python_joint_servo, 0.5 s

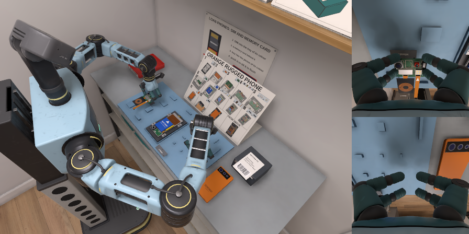R joints 93 54 -100 106 -91 82 -51, 466 -225 74, 0 0 -100, 20 -98 0, 18, tips 19 -17 109, 19 17 109, -19 17 109, -19 -17 109. L joints 73 57 -80 116 -101 90 -19, 420 206 58, 0 0 -100, 21 -98 0, 36, tips 19 28 115, 19 -25 115, -19 -33 117, -19 33 117. Torso joints 646. Base. Camera 175 -588 900, 28 56 -78, 90 -44 1
right.servo_j([1.619, 0.948, -1.748, 1.844, -1.582, 1.430, -0.883])
right.gripper.move(0.018)
right.move_thumb(0.019, -0.017, 0.109)
right.move_index(0.019, 0.017, 0.109)
right.move_middle(-0.019, 0.017, 0.109)
right.move_ring(-0.019, -0.017, 0.109)
left.servo_j([1.268, 0.993, -1.405, 2.032, -1.758, 1.568, -0.336])
left.gripper.move(0.036)
left.move_thumb(0.019, 0.028, 0.115)
left.move_index(0.019, -0.025, 0.115)
left.move_middle(-0.019, -0.033, 0.117)
left.move_ring(-0.019, 0.033, 0.117)
torso.move(0.646)
base.move(0.000, 0.000, 0.000)

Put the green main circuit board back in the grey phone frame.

right.servo_j([1.619, 0.949, -1.747, 1.846, -1.582, 1.429, -0.883])
right.move_index(0.019, 0.018, 0.109)
right.move_middle(-0.019, 0.016, 0.109)
left.servo_j([1.315, 0.472, -1.424, 1.637, -1.796, 1.617, -0.219])
left.gripper.move(0.037)
left.move_thumb(0.019, 0.028, 0.114)
left.move_middle(-0.019, -0.025, 0.114)
left.move_ring(-0.019, 0.024, 0.114)
